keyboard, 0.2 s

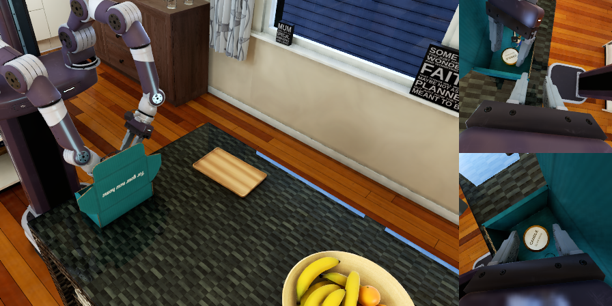R -313 939 934, 52 81 26, 43 0 -90, 68. L -322 871 1045, -41 79 -45, -75 -1 66, 32. Base. Camera 989, 4 64 77, 100 -6 0

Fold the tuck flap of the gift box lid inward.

R> a1 r32 s1
